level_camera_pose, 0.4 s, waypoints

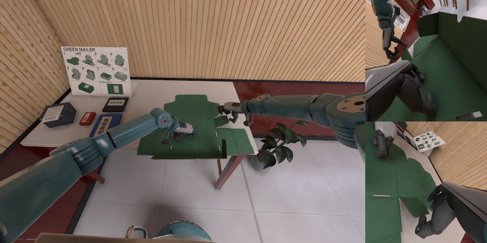R 234 536 501, -5 98 18, -70 -16 69, 26, tips 15 18 106, 16 75 108, 6 43 74. L 11 581 394, -2 99 11, -96 1 -27, 22, tips 15 -20 106, 17 -72 106, 6 -43 72. Base. Head 3 49. Camera 1359, 0 75 66, 100 0 0
R559634375495598518430484569026t500500500i500500500m500500500 L503645348498599511404501473022t500500500i500500500m500500500 B500500500 E500500

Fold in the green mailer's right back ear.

R542628375494598517430484569023t507503499 L502648348498599510404500473025t501501501i500498502
